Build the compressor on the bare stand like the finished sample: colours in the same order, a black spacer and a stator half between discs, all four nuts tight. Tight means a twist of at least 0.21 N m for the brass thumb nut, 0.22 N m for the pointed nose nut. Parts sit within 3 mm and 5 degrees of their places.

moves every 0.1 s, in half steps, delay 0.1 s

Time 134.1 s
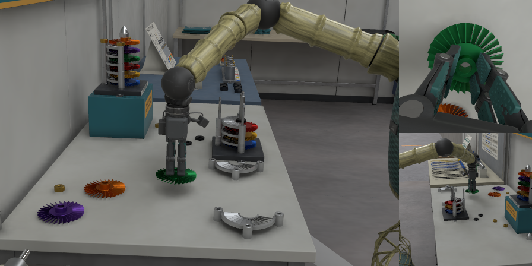C517 R489622573499600500496500400026e553526664

R550448575e546460580
R550448575e549464577
R549446574e552468577
R549446574e553470575
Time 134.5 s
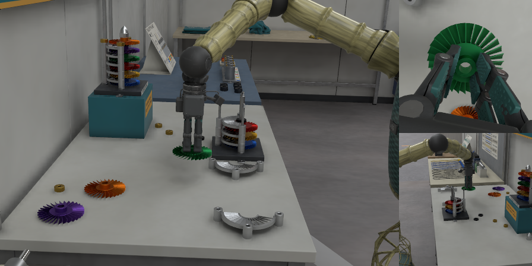C517 R500611589499600500496500400026e563517681

R550448575e557472574
R550448575e562474572
R550448575e563480571
R549448574e566484570
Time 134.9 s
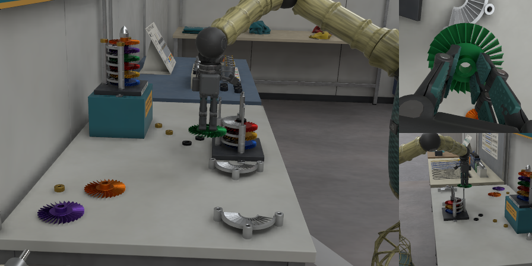C517 R511600605499600500496500400026e576511698

R550448573e568486567
R550448573e570490566
R550446575e572492563
R550446575e575496563
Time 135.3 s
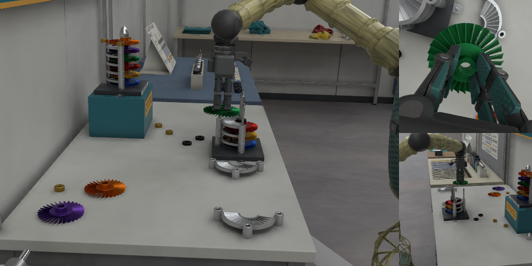C517 R522589621499600500497500400026e591508713

R550450573e574502559
R546456566e568506553
R535476551
R521498533
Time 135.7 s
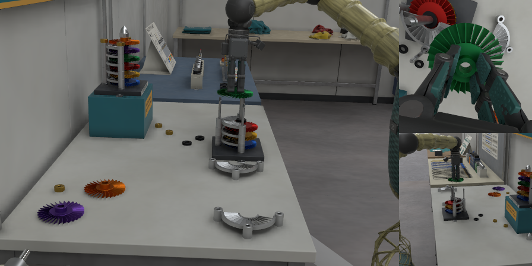C517 R531580635499600500496500400026e608508727

R509506517
R502502504
hold
hold
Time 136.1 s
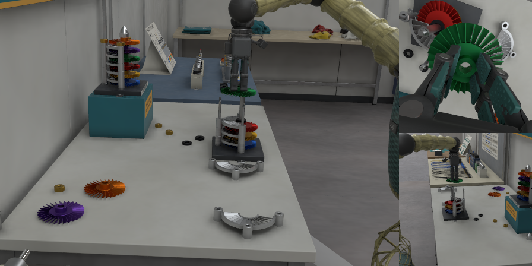C517 R534580640500600500497500400026e612510730

R508500521
R515502546
R522502568e550534543
R523504575e556538545
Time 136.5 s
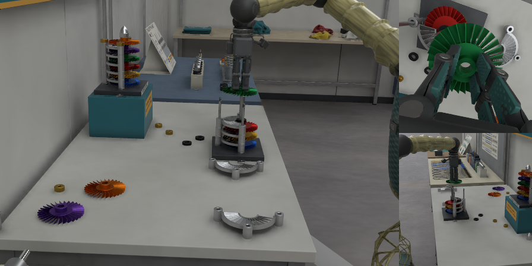C517 R536580646500600500496500400026e616511733

R518514560e544538537
R513522539e525528523
R505534518
R502544504
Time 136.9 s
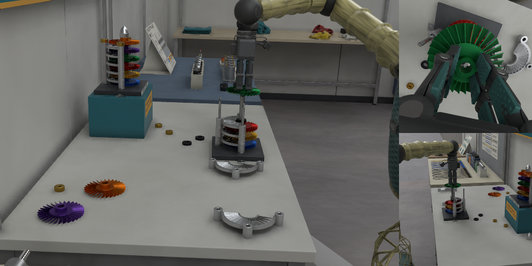C517 R540584658500600500496500400026e625519741

R501558499
R501566499
R501568499e489526503
R503562497e489526503
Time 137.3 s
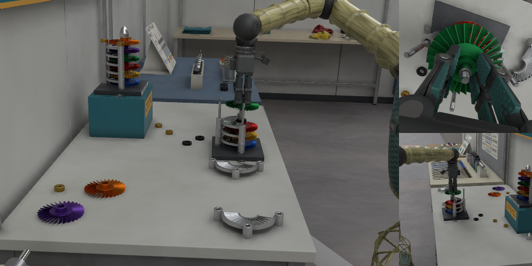C517 R540597658500600500496500400026e624522742

R501546499e492518503
R501528499
R503512497
hold
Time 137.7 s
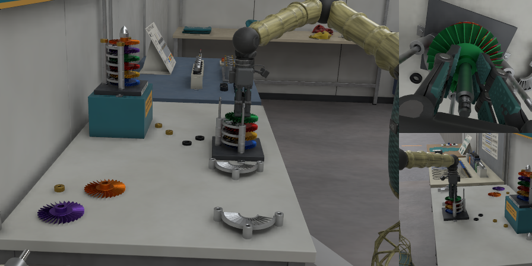C517 R540607658500600500496500400026e622526742

hold
R501498499
hold
hold
hold
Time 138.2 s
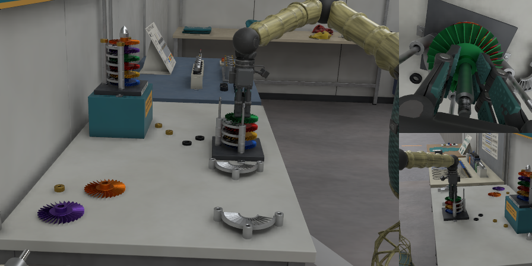C517 R540606658500600500496500400026e622526742

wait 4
R501500499500500500517
hold
hold
hold
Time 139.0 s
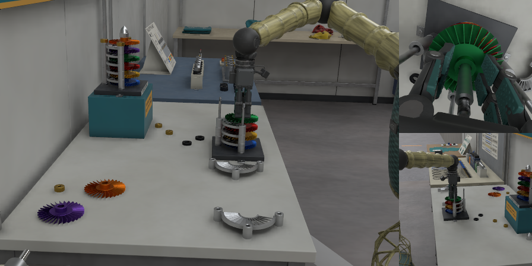C517 R540607658500600500496500400043e622526743

hold
hold
R500474497
R500446497
R501420499e514474496
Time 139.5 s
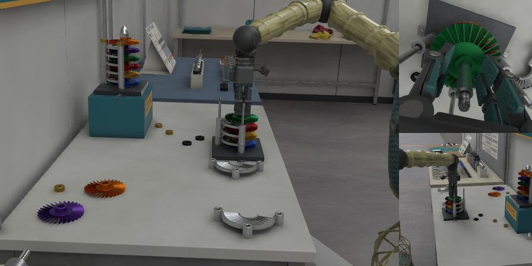C517 R540605658500600500496500400043e623526742

R500406500e514474496
R488402508e511472494
R474414520501500499503e504478493
R454462536e493492493
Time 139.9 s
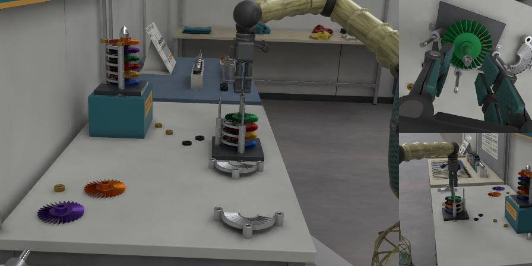C517 R538583660499600500497500400043e626520742

R437514551e484508497
R432552557
R433564556500500500500
R437566551
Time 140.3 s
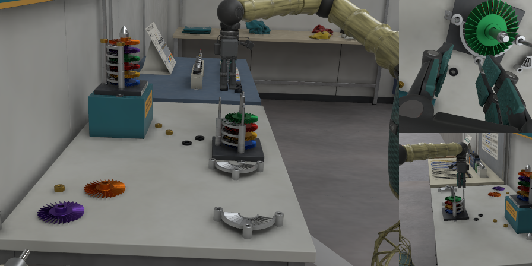C517 R526587671501600500496500400046e623521741

R439568550501500501503
R442574550e470530497
R444582547e470534497
R455590538e471532496
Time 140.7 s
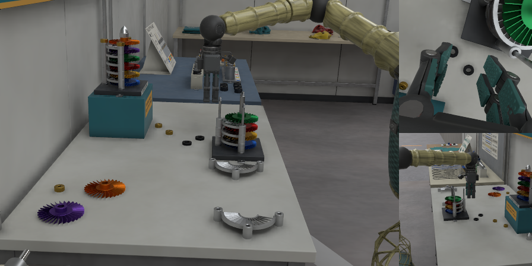C517 R513602682501600500496500400049e616525739

R467594527e476532497
R480598517500500503500e477534498
R489598509e480532498
R497580503e484530499
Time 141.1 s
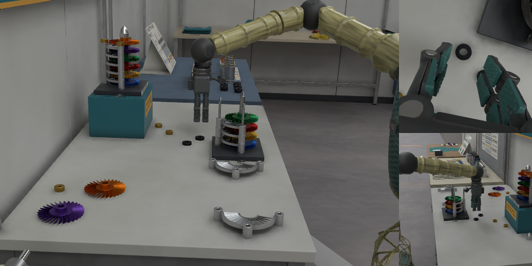C517 R506622687501600500496500400049e610532738

R501556499
R501528499
hold
hold
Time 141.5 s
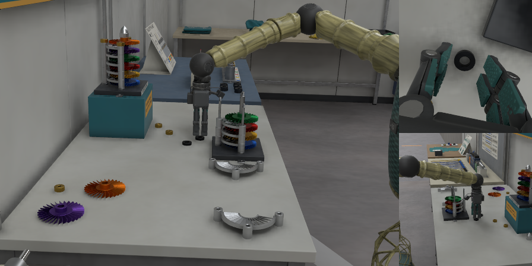C517 R506632687500600500496500400049e608537738

hold
R501510499
R500520500
R500524500
R499518499
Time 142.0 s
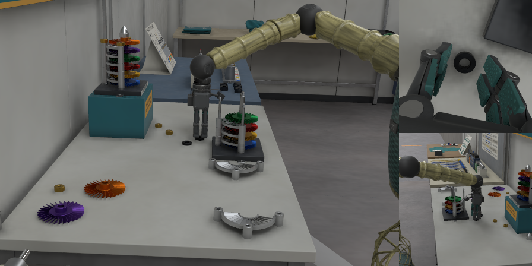C517 R506635688500600500496500400049e607537738

R500510500
hold
hold
R501498499500500500460
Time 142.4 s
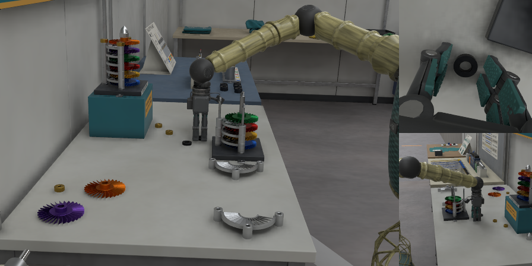C517 R506637688500600500496500400049e607538738

R500498497500500500460
R500500497500500500460
R501500499500500500467
hold
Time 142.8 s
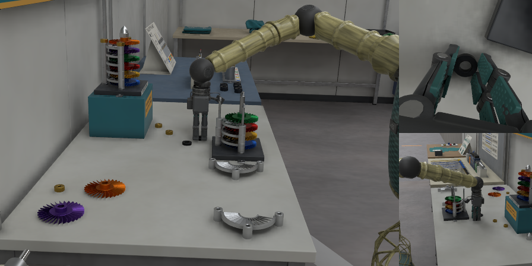C517 R506637688500600500496500400030e607538738

R500500500
hold
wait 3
R501476499
R501450499e513484504
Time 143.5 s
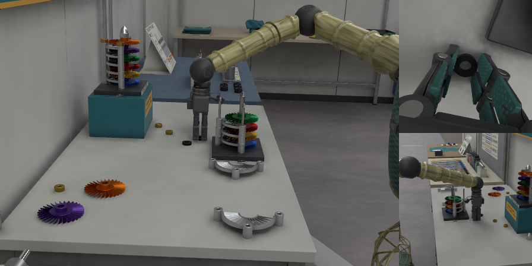C517 R506637688500600500496500400030e607538738

R500420497e516478503
R499406499e517472502
R499398499e518466501
R501396499e515466498
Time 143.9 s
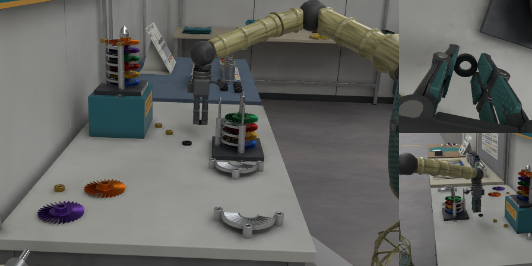C517 R506620688500600500496500400030e610533739

R507396493e515466498
R518400484e517468499
R533410470e523470502
R546424458e526476504
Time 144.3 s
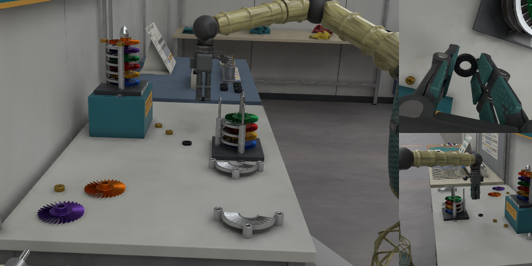C517 R509598685500600500496500400030e614526739

R560440446
R569456439
R575466435
R575468435e523486505
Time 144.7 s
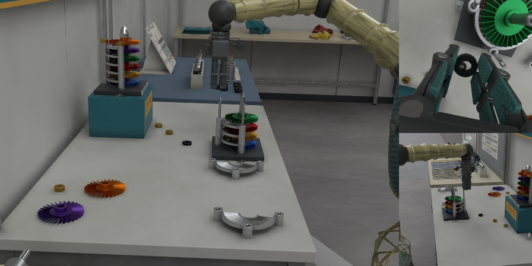C517 R520587675499600500496500400030e621521740

R573470437e519490503
R571478440e514492502
R553494454
R531510472
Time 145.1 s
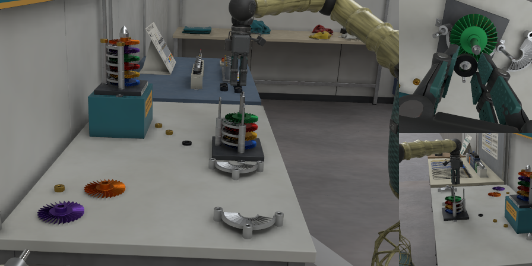C517 R537580661499600500497500400030e626519741

R513512485
hold
hold
hold
R500510500
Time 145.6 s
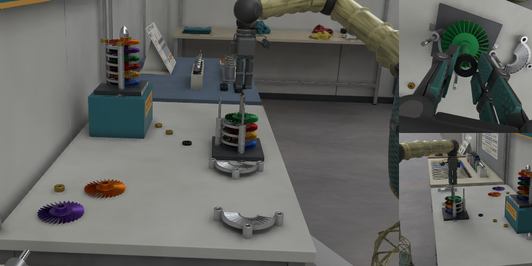C517 R540582658500600500496500400030e626518741

R499524501
R500534500
R501538499
R501546499e492518503
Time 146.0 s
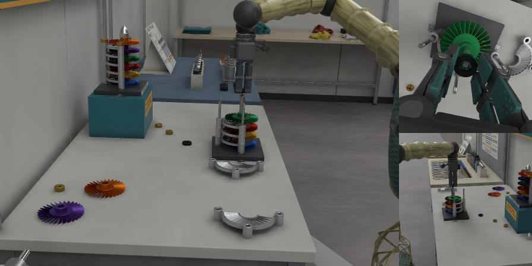C517 R540587658500600500496500400030e625520741

R500550500e492520503
R500552500e490520502
R501550499e490518502
R501538499e493514502
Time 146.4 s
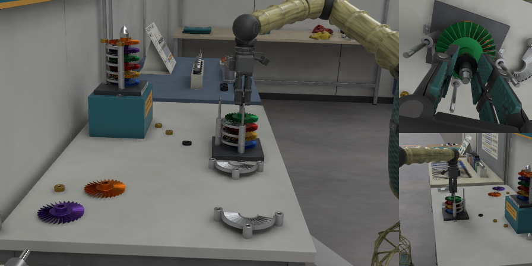C517 R540597658500600500496500400030e624523742

R501524499
R501510499
hold
hold
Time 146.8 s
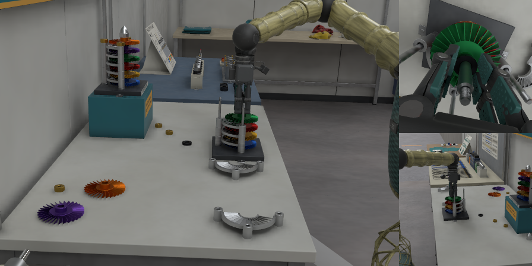C517 R540603658500600500496500400030e623525742

R500500500501500499517
hold
hold
R500498497
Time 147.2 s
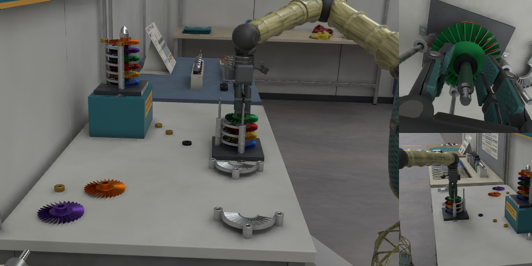C517 R540603658501600500496500400047e622525742

hold
hold
hold
R500476500
R500448500
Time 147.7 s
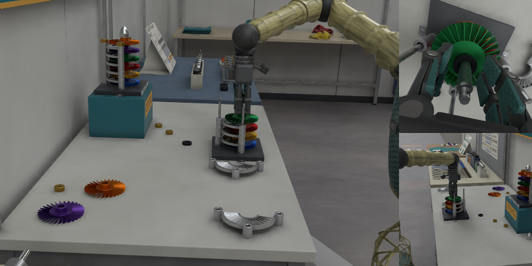C517 R540603658501600500496500400047e622525742

R501420499e514482499
R500404497
R499398499
R499402499500500500500
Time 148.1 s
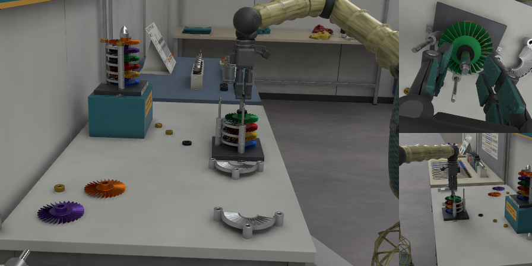C517 R540591658500600500496500400047e625521742

R500422497e508476494
R501446499e503486494
R500472500
hold
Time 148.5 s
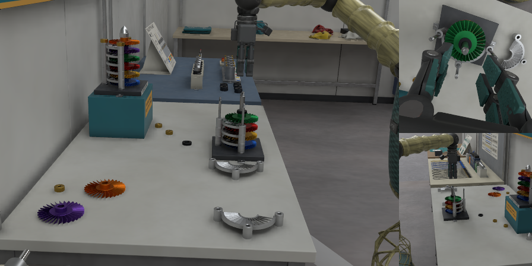C517 R540571658500600500496500400047e627515740

hold
hold
hold
B501500501
B509500509
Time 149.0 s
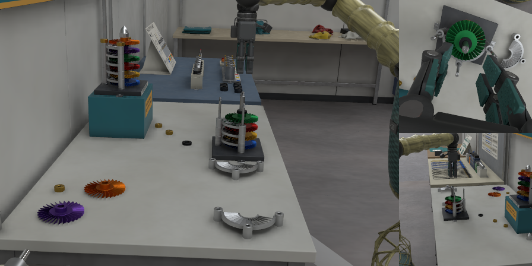C517 R540570658500600500496500400047e627514740

B524500523
R490504496 B538501536
B547502546
R497502494 B550502548
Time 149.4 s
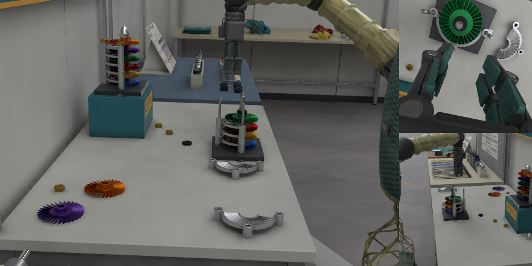C517 R525569649500600500503500400047e607514736

R501498496 B546502542
B536501533
B521500518
R509496502
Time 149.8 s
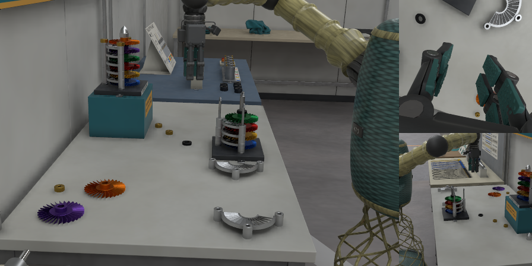C517 R496570628501600500516500401047e567514725

hold
hold
R497502497
hold
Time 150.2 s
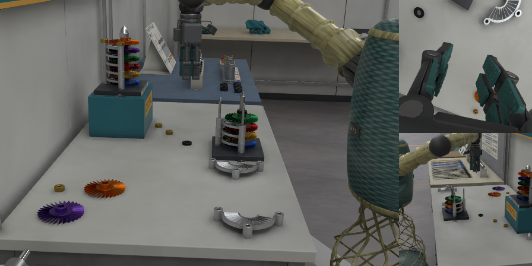C517 R495569626500600500517500401047e564514724

hold
hold
hold
hold
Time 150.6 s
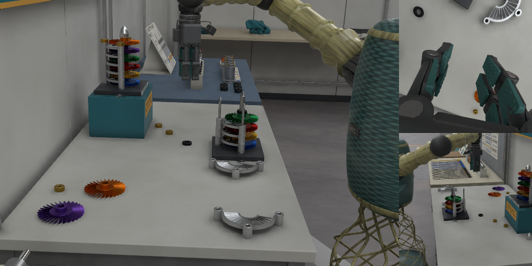C517 R495570626500600500517500401047e564514724

R501500496
R509508476501492499500
R515518451501484496500
R522528428502478491500
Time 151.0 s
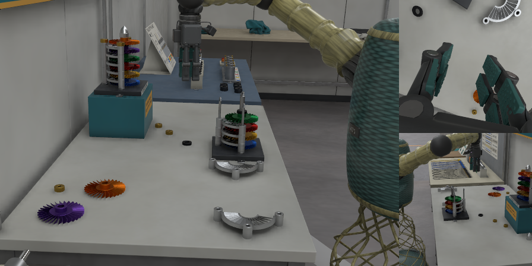C517 R495570624501600500519500402047e563513723

R527536411502474491497e442480442
R529540405502472491500e436484434
R531540404502470491500e436484428
R531538404502470491500e434484421
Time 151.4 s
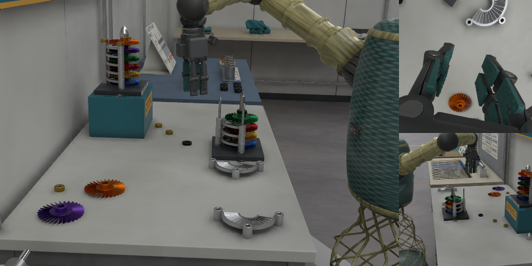C517 R500577609506600503535501406044e551509711

R529538402504470490500e434488415
R529538402505470491500e435490408
R529540405504470493500e437494405
R529538405504470493500e440496400
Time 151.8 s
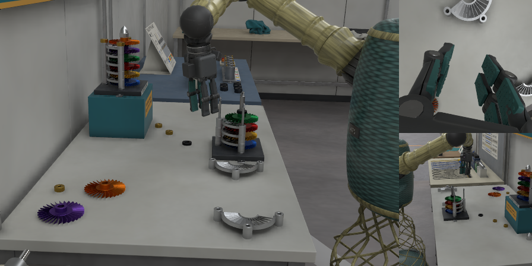C517 R507586586512599509557501418044e536506692

R531538404504470493497e442500394
R529540402505470494500e446504389
R529540405505472494500e451508385
R531538404507472493500e453512382
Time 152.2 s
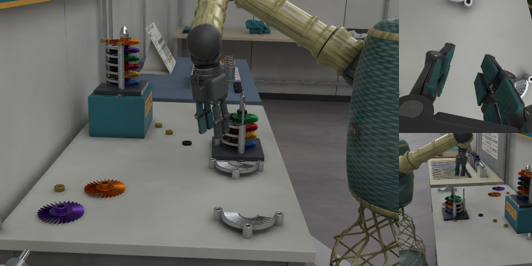C517 R512594567514598516573501431041e524505668

R531538404505470494500e460516380
R531540404507470495500e466520380
R531538406507472495500e473522378
R531538406508472497500e480522376
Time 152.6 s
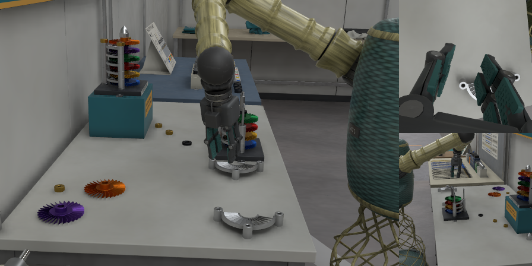C517 R519603546514596524586500449041e514508642

R531540406508470497497e487524375
R532540405507470498500e494526373
R531540406507472498500e498530377
R528550415507474498500e502538385
